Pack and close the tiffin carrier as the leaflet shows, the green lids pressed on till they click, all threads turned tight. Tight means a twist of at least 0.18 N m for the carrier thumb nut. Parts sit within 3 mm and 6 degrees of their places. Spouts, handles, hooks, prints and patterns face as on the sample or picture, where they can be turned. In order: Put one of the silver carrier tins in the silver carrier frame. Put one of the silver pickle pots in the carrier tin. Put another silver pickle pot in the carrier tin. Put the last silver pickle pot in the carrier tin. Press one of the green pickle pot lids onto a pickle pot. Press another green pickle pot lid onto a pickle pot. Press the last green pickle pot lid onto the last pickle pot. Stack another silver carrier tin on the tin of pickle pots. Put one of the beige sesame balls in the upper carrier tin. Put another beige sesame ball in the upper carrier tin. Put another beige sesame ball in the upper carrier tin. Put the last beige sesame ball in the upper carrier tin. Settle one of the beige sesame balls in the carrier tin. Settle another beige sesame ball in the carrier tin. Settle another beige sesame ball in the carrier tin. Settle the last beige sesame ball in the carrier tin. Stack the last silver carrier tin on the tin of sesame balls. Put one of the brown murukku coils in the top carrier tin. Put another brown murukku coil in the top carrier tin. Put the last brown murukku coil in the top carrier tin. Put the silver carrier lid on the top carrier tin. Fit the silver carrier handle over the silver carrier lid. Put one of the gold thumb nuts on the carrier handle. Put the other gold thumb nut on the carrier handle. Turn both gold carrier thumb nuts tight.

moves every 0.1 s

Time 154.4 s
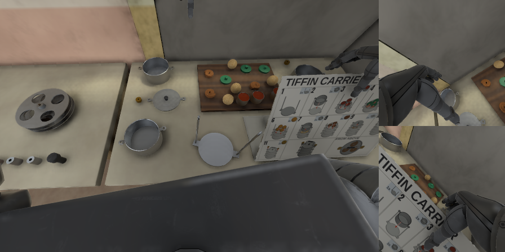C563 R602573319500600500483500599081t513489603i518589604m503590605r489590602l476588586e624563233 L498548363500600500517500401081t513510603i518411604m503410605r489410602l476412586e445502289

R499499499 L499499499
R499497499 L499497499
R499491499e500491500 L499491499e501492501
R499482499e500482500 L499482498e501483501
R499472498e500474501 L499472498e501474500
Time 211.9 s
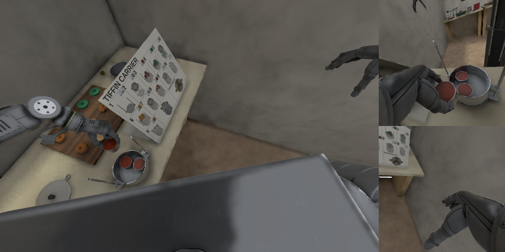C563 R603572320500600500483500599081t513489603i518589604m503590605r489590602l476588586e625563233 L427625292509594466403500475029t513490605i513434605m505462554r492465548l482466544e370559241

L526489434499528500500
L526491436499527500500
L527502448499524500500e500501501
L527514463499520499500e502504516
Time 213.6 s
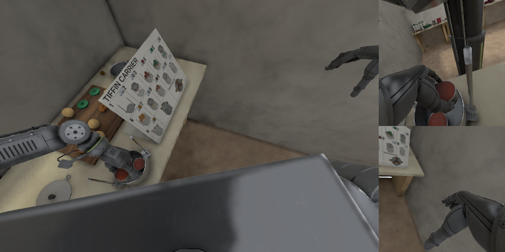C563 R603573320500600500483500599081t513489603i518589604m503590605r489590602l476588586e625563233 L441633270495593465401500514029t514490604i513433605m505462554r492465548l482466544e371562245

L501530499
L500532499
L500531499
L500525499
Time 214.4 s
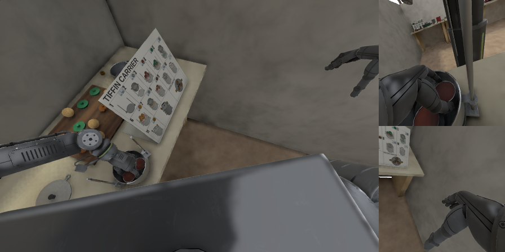C563 R603573320500600500483500599081t513489603i518589604m503590605r489590602l476588586e625563233 L441647270496593464401501514029t513490604i513433605m505462554r492465548l482466544e374568249

hold
L499500499
hold
Lt501494500i500506500
Lt500498500i500502500
Lt500501500i500499500
Lt500502500
Lt500502500i500498500
Lt500503500i500498500
Lt500502500
Lt500501500m500501503r500500502l500500501
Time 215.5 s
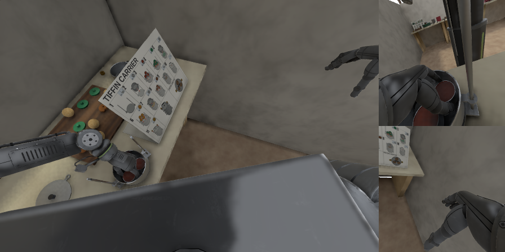C563 R603573320500600500483500599081t513489603i518589604m503590605r489590602l476588586e625563233 L441647270496593465401501514034t513493604i513430605m505462554r492465548l482466544e374568249

L500498499i500499500m500500505r500502503l501502502
L499490499t500499500m500501506r500501505l500501504
L497480502500498500500m500500505
L490473509501492501500r500500503l500500502
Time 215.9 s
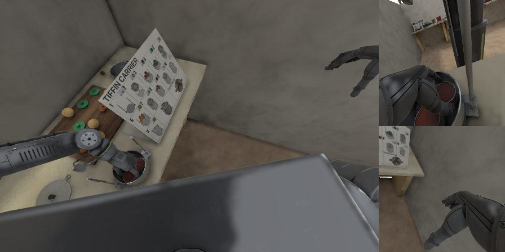C563 R603573320500600500483500599081t513489603i518589604m503590605r489590602l476588586e625563233 L441645270496593465401501514034t513493604i513429605m505464560r492466553l482467547e373567248

L482471518502486501500l500500501
L474475526503480502500m500500501r500500502l500500501
L469480531504477502500l500500501
L467484534504475502500l500500501
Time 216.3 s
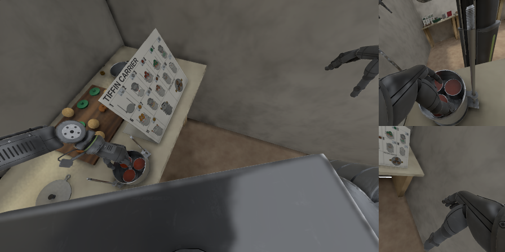C563 R603573320500600500483500599081t513489603i518589604m503590605r489590602l476588586e625563233 L435637277500594467400499497034t513492604i513429605m505463562r492466555l482467548e371562242

L466486535504474502500l500500501
L466487535504474502500
L466487534505474502500
L466487534505473502500l501500501
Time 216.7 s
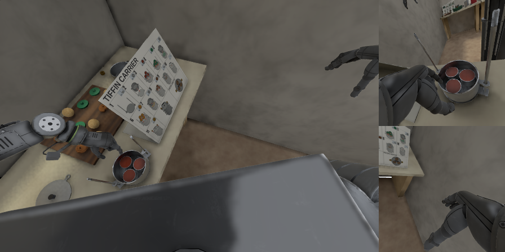C563 R603573320500600500483500599081t513489603i518589604m503590605r489590602l476588586e625563233 L425633288507596471405498470034t513492604i513429605m505463562r492466555l482467549e370559236

L466487534505473502500
L466487534504474502500
L466487535504474502500
L466487534504474502500
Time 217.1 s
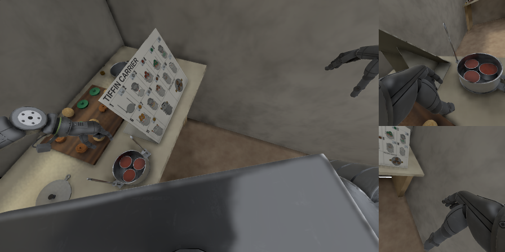C563 R603573320500600500483500599081t513489603i518589604m503590605r489590602l476588586e625563233 L415629299512597478417498445034t513492604i513429605m505463562r492466555l483467550e369558233

L467488535505474502500
L467489534505474502500
L467492534504473503500
L467495534503473503500
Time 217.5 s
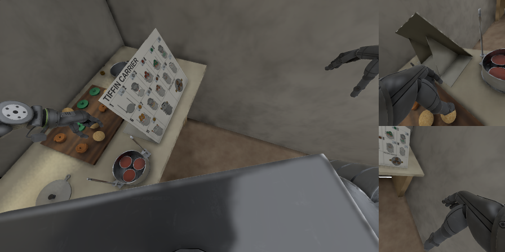C563 R603573320500600500483500599081t513489603i518589604m503590605r489590602l476588586e625563233 L405626310515598486435499424034t513492604i513429605m505463562r492466555l483467550e369557232

L468499535503473504500
L468503535502474504500e500500514
L468507535502474505500e501500518
L467509535501474505500
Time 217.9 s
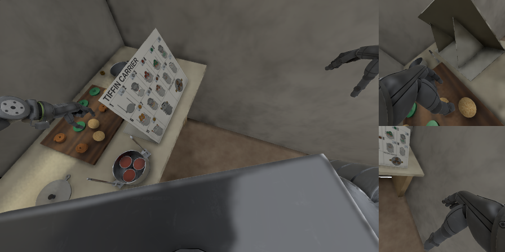C563 R603573320500600500483500599081t513489603i518589604m503590605r489590602l476588586e625563233 L395626321514599492459499409034t513492604i513429605m505463562r492466555l483467550e370557235

L468511535501474505500
L468512535501473505500
L468512535501473505500
L468512535500473505500
